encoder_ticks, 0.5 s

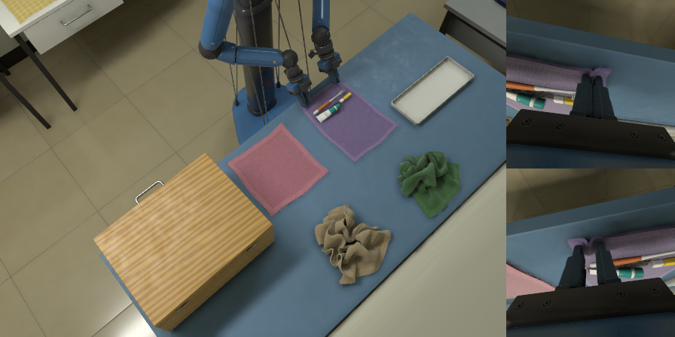R joints -47 -27 109 -24 -63 55, 314 -85 840, 50 0 -87, 1 100 0, 20. L joints -44 -27 110 -23 -62 52, 319 91 840, 50 0 -87, 0 100 0, 6. Torso joints 787. Base. Camera 1049 -875 2425, -37 23 -90, 65 76 -7
1515,1743,3293,1772,1328,2669,20,1543,1742,3294,1781,1339,2636,6,787,0,0,2048

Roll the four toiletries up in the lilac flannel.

1504,1749,3286,1772,1326,2676,5,1531,1751,3286,1779,1331,2646,7,787,0,0,2048
